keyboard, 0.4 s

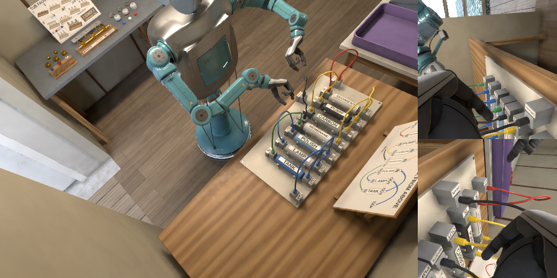R 185 978 698, 44 64 -63, 83 -1 56, 18, tips 15 24 124, 15 70 126, 7 43 74. L 274 978 894, 45 63 -63, 81 0 58, 17, tips 15 -24 124, 15 -70 126, 6 -44 74. Base. Camera 1147, -18 87 47, 98 20 0

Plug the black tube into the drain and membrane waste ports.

B -33 -1 0.0
